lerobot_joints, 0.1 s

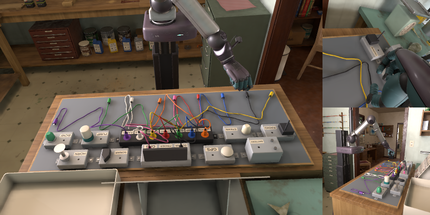R joints 1 53 42 106 53 -19 -78, 504 326 1039, 2 10 -99, 79 61 8, 12, tips 18 28 107, 17 66 108, 6 43 74, -10 40 66, -22 39 59. Torso joints 863. Base. Camera 1318 32 1708, -73 -5 -68, 0 100 -6
{"j1.pos": 0.7, "j2.pos": 52.7, "j3.pos": 42.3, "j4.pos": 105.5, "j5.pos": 53.2, "j6.pos": -19.0, "j7.pos": -77.5, "grip.pos": 13, "thumb_x.pos": 17.6, "thumb_y.pos": 27.6, "thumb_z.pos": 106.5, "index_x.pos": 17.4, "index_y.pos": 65.9, "index_z.pos": 108.0, "middle_x.pos": 6.4, "middle_y.pos": 43.2, "middle_z.pos": 74.4, "ring_x.pos": -10.0, "ring_y.pos": 40.2, "ring_z.pos": 66.4, "little_x.pos": -21.7, "little_y.pos": 39.4, "little_z.pos": 59.4, "t1.pos": 863.1, "forward.pos": 0.0, "left.pos": 0.0, "turn_left.pos": 0.0}

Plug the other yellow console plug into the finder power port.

{"j1.pos": -9.6, "j2.pos": 55.9, "j3.pos": 36.4, "j4.pos": 98.2, "j5.pos": 60.6, "j6.pos": -6.2, "j7.pos": -80.8, "grip.pos": 13, "thumb_x.pos": 17.6, "thumb_y.pos": 27.4, "thumb_z.pos": 106.6, "index_x.pos": 18.0, "index_y.pos": 66.5, "index_z.pos": 107.9, "middle_x.pos": 6.4, "middle_y.pos": 43.2, "middle_z.pos": 73.9, "ring_x.pos": -10.0, "ring_y.pos": 40.2, "ring_z.pos": 66.6, "little_x.pos": -21.5, "little_y.pos": 39.4, "little_z.pos": 59.5, "t1.pos": 863.1, "forward.pos": 0.0, "left.pos": 0.0, "turn_left.pos": 0.0}
